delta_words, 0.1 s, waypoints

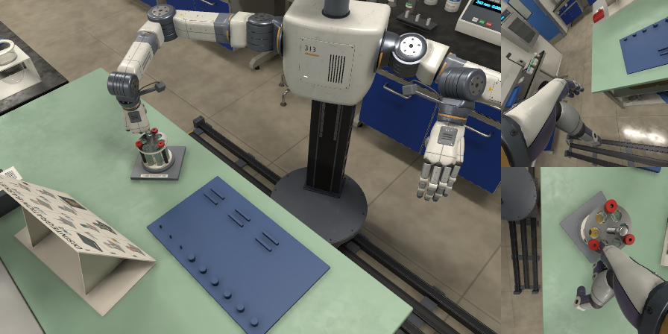R -408 904 1050, -14 67 73, 13 74 -66, 60, tips 15 17 107, 27 143 97, 5 41 64, -10 38 59, -21 38 54. L 374 750 635, 0 100 0, 37 0 93, 96, tips 15 12 123, 21 -105 124, 4 -107 125, -13 -106 122, -28 -105 102. Base. Camera 1008, -4 74 67, 100 6 0

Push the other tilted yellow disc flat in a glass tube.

R up 10 tipaway 0 close 1t500500500i500499501m500500500r500500500l500501501 L right 0 tipleft 1t500500500m500499500r500501500l500500500 B500500500
